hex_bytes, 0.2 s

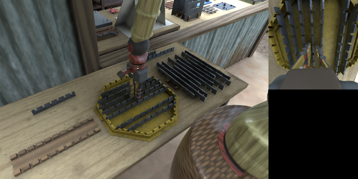R 28 621 603, 0 100 0, 58 0 -82, 18. Base. Camera 662, 2 69 72, 100 -3 0

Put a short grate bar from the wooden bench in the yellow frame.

8117F36F2800800800DD1800800800
